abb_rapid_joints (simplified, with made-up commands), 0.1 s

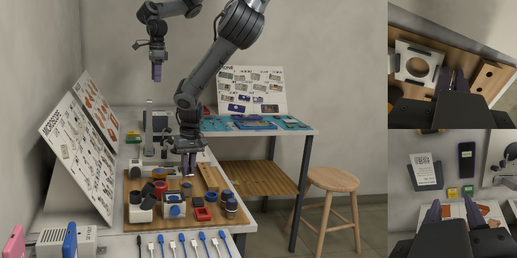R joints 10 54 -37 113 -84 -42 -53, 300 -299 262, 0 0 -100, 0 100 0, 46. L joints 34 22 -102 67 -35 -33 36, 269 130 21, 0 0 -100, -100 -3 0, 14. Torso joints 698. Base. Camera 582 1158 515, -29 -91 -31, -96 29 5
T_ROB_R: MoveAbsJ [10.4,53.5,-37.5,113.3,-83.9,-42.1,-53.3], v10, fine, tool0;
T_ROB_R: g_MoveTo 46.3;
T_ROB_L: MoveAbsJ [33.6,21.6,-102.1,67.3,-34.7,-33.5,35.8], v10, fine, tool0;
T_ROB_L: g_MoveTo 14.5;
Set_torso [697.6];
Set_base [0.0,0.0,0.0];

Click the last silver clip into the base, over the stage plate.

T_ROB_L: MoveAbsJ [33.6,21.6,-102.2,67.4,-34.7,-33.5,35.9], v10, fine, tool0;
T_ROB_L: g_MoveTo 0.5;
Set_base [-0.2,-0.1,0.0];
